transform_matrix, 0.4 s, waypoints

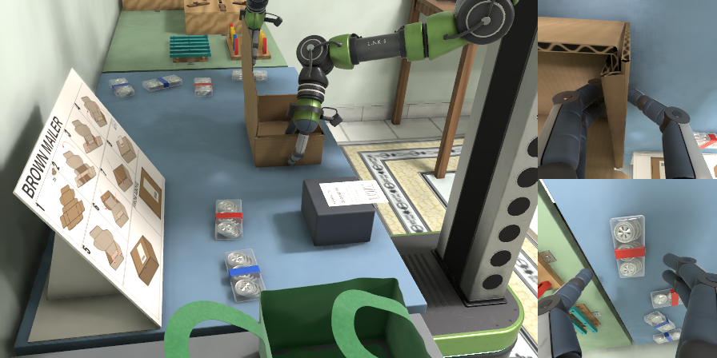R 551 -426 879, 11 -1 -99, 14 99 0, 90, tips 0 -54 145, 12 52 147, -12 53 147. L 516 137 821, 24 -1 -97, 4 100 0, 4, tips 0 5 142, 12 -17 145, -12 -16 145. Base. Camera 722 1138 1416, -13 -83 -54, -99 14 2
right matrix: -0.984 0.144 0.107 0.551 0.143 0.990 -0.013 -0.426 -0.107 0.003 -0.994 0.879; gripper: 0.090; thumb: 0.000 -0.054 0.145; index: 0.012 0.052 0.147; middle: -0.012 0.053 0.147
left matrix: -0.970 0.042 0.239 0.516 0.042 0.999 -0.008 0.137 -0.239 0.003 -0.971 0.821; gripper: 0.004; thumb: 0.000 0.005 0.142; index: 0.012 -0.017 0.145; middle: -0.012 -0.016 0.145
base: 0.000 0.000 0.000

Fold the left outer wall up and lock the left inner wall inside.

right matrix: -0.984 0.144 0.107 0.551 0.143 0.990 -0.013 -0.426 -0.108 0.002 -0.994 0.879; thumb: 0.000 -0.054 0.146; index: 0.012 0.053 0.147
left matrix: -0.970 0.041 0.239 0.516 0.041 0.999 -0.007 0.131 -0.239 0.003 -0.971 0.836; gripper: 0.015; thumb: 0.000 0.015 0.143; index: 0.012 -0.024 0.145; middle: -0.012 -0.022 0.146
